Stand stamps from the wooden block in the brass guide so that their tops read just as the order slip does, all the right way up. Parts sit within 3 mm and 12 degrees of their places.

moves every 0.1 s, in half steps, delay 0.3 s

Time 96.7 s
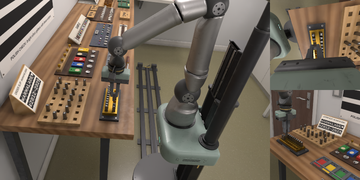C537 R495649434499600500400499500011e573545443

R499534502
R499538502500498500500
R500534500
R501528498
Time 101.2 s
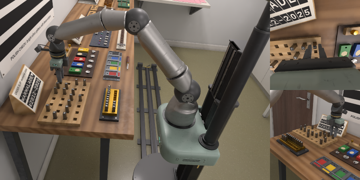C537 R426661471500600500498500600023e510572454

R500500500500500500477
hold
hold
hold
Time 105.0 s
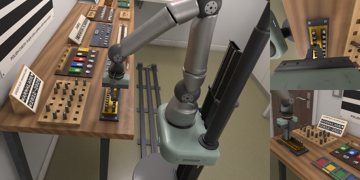C537 R495658438500600500400500499011e567546444

R500502500
hold
hold
hold
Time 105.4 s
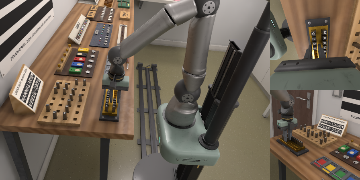C537 R495661438500600500400500499019e566546444

hold
hold
hold
hold
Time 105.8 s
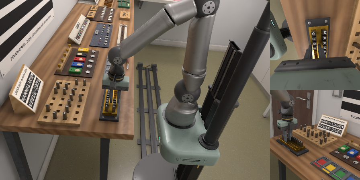C537 R495661439500600500400500499019e565546444

R500482500
R500464500
R496460499
R487468498500500500504
R469482492
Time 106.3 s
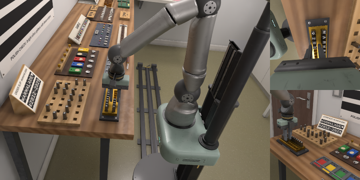C537 R495658438500600500400500499019e567546444

R448494486
R426500482
R414500478
R410500477
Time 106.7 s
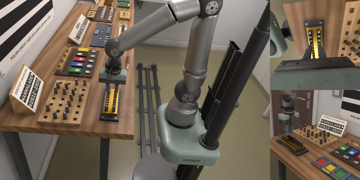C537 R490652437500600500400500499023e568545444

R410500477
R410500477
R408502476
R408500479500498503500
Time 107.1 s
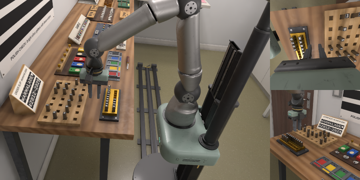C537 R471652433501600500400501499023e551548445

R410500477
R410500477
R410502477
R420506480
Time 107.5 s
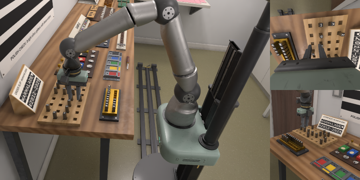C537 R450652427500600500400500498023e533555445

R432512484
R451516489
R472516494
R490508497
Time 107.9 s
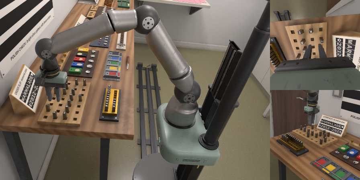C537 R433653423500600500400500498023e517565443

R497502498
hold
R500500500
R500504500
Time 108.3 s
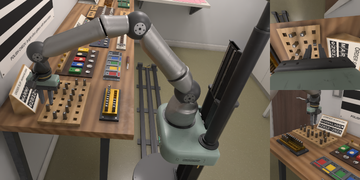C537 R426656422500600500400500498023e510571442

R500518500
R501532498
R501530498
R501520498
R502510501
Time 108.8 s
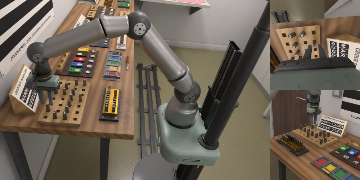C537 R426657421499600500400499498023e510571442

hold
hold
R500500500500500500477
hold
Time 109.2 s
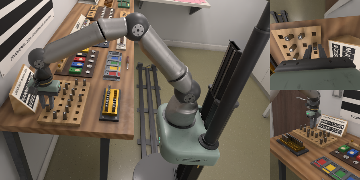C537 R426662421500600500400500498023e509572442

hold
hold
hold
hold
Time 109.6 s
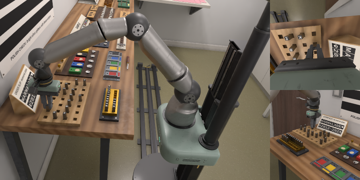C537 R426662421499600500400500498011e509572442

R498488499
R500472500
R504454501
R510444503
R528446509
R548458516
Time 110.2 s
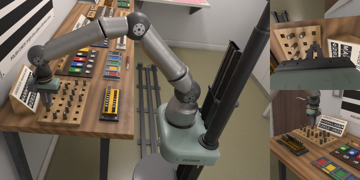C537 R426659421499600500400499498011e510572442

R570476523
R587492527
R593498529
R591500528500500497500
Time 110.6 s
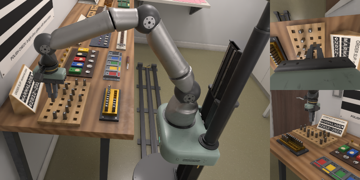C537 R434647424499600500400499498011e518565443

R591500528
R591500528
R594498528
R592500527
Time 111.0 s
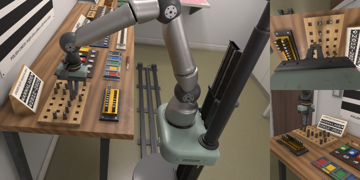C537 R455647430500600500400500498011e535554446

R591500528
R590500530
R581500525500502500500
R569504521
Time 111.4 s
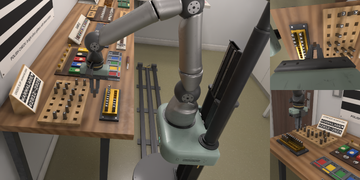C537 R476647436500600500400500498011e553548446

R548506516
R528506509
R512504504
hold
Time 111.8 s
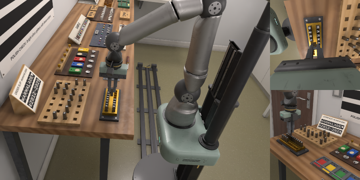C537 R493648442499600500400499499011e571545443

hold
hold
R498518499
R498534499
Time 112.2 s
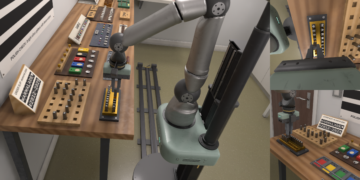C537 R495649443500600500400500499011e574545443

R500538500
R502536501
R500530500
R500520500
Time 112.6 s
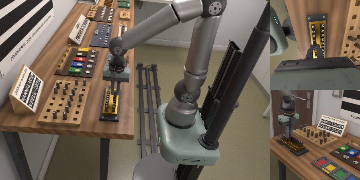C537 R495653442500600500400500499011e571545443

R500514500
R500512500500500500510
R500506500500500500508
hold
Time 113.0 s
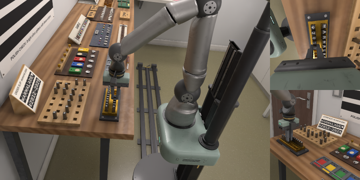C537 R495659443500600500400500499011e567546444

hold
hold
hold
hold
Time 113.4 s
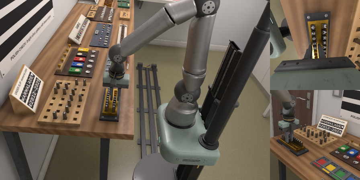C537 R495661443500600500400500499019e566546444

R500482500
R500464500
R498460499500508500500
R491468498501518498504
R478482499501530498500
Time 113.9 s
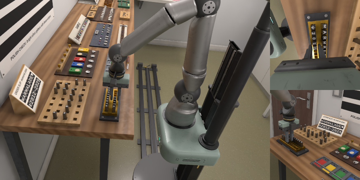C537 R495660443500600500400500499019e567546444

R466496499500542500500
R453500500500554500500
R444500498500564500500
R440500497500568500500
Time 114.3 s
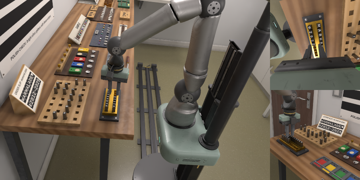C537 R492652442500600501401500513023e569545444

R440500497500568500500
R442500497499568502500
R442502497499568502500
R440500497500568500500
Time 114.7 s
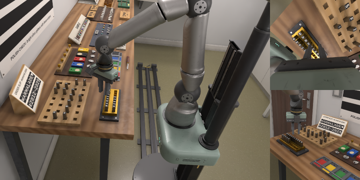C537 R482652442501600500414500551023e558547446

R440502497502566501500
R448506499502558501500
R457512498500548500500
R468516499500534500500
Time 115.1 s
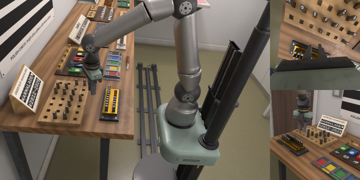C537 R467652441501600500457500590023e546550447

R481514498499522502500
R493508500499512502500
hold
hold
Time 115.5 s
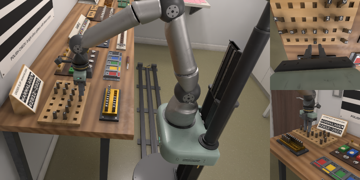C537 R458655441501600500493500600023e537553446

hold
R500518500
R500534500
R499532502
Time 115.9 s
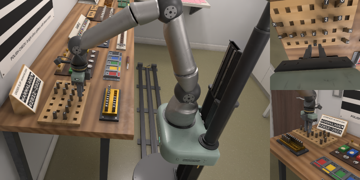C537 R457656441500600500498500600023e536554446

R500518500
R500510500
hold
hold
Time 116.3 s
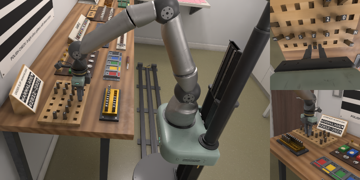C537 R456661441500600500498500600023e533555446

R500498500502500501477
hold
hold
hold
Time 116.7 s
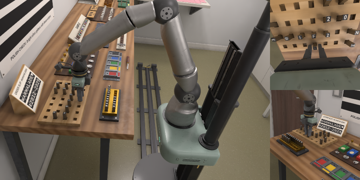C537 R456662441500600500498500600023e533555446

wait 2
R500488500
R500472500
R503456500500492500500
R507444500498482499500
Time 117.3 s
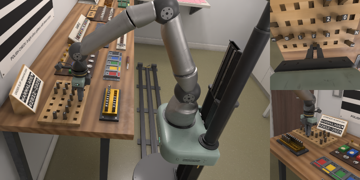C537 R457662441500600500498500600011e533555446

R518448503498470499500
R531458506500458500500
R547476507500446500500
R557492507500436500500
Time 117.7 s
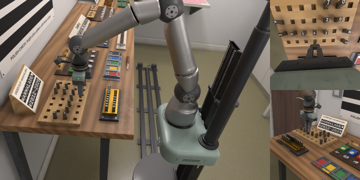C537 R457653441500600500491500600011e538553446

R560500507501432498500
R561500508501432498500
R560500510500432500500
R561500508500432500500
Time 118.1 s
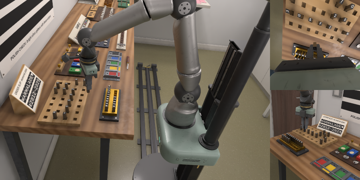C537 R467647442500600500452500588011e549549447

R560500507500432500500
R558498509500434500500
R554502508500442497500
R545504506500452497500
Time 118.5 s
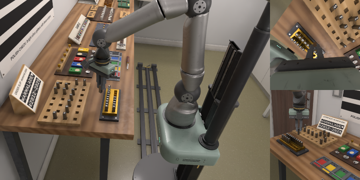C537 R481647444500600500414500552011e561546446

R531506506500464500500
R520506503500478500500
R507504500500490500500
hold
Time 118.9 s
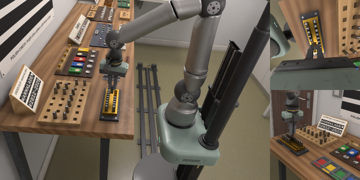C537 R491647446500600500401500514011e571545444

R500500500
hold
R500502500
R500518500
R500534500
R500538500
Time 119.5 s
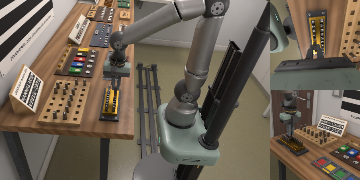C537 R495649446500600500400500499011e574545443

R500534500
R500528500
R500520500
R502516501
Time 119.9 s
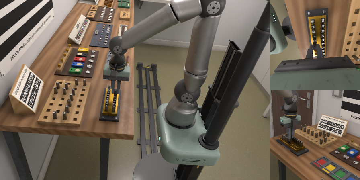C537 R495655446500600500400500499011e570545444

R500512500500498500510
R500506500500498500508
hold
hold
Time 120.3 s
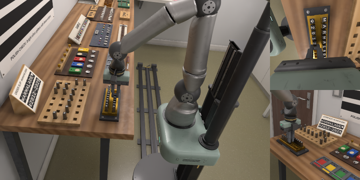C537 R495659446500600500400500499011e566546445

hold
hold
hold
hold
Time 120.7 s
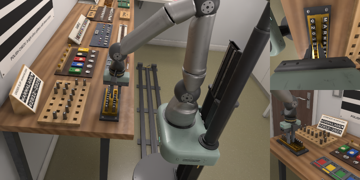C537 R495661446500600500400500498019e566546445

hold
R500482500
R498464499
R496460499
R486468502501500498504
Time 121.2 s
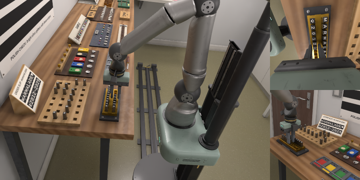C537 R495661446500600500400500498019e566546445

R468480503
R448494503
R428502506
R414502508
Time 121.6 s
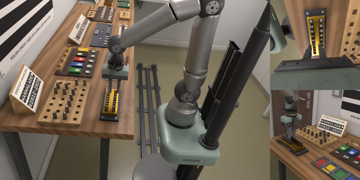C537 R493653446500600500400500499023e570545444

R408502509
R407500508
R407500508
R408500509
